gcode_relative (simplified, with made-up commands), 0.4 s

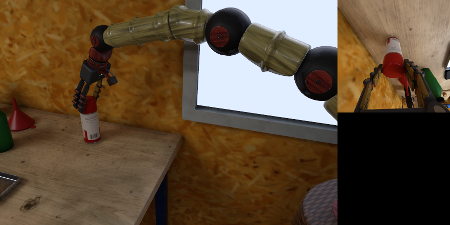R 838 477 1065, 37 22 -90, -50 87 1, 64. Camera -200 661 1559, 79 -40 -47, -45 -89 0

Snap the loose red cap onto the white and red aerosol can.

G91 G1 X-0.5 Y-0.7 Z-3.1 A0.0 B0.0 C0.0 S76.8
